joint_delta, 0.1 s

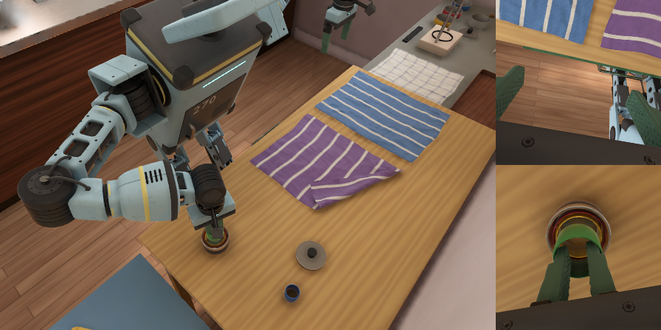R joints 125 65 -109 127 -91 81 -99, 390 -289 941, 0 0 -100, -33 -94 0, 19. L joints 56 117 -8 131 125 -94 33, 268 406 1147, 0 0 -100, 0 -100 0, 110. Torso joints 439. Base. Camera 741 -546 1745, -42 47 -78, 73 68 1

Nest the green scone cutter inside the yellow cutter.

R474499490497470479503503 B500500500
